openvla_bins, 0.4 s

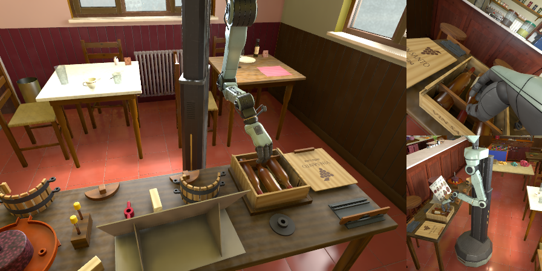R 273 94 1128, 9 82 57, 39 50 -78, 21, tips 20 36 149, 28 75 150, 5 76 150, -16 77 145. Base. Camera 810, 2 -82 -57

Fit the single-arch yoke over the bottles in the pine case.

165 152 79 130 127 121 57 128 127 128 128 129 128 128 129 128 128 129 128 128 128 128
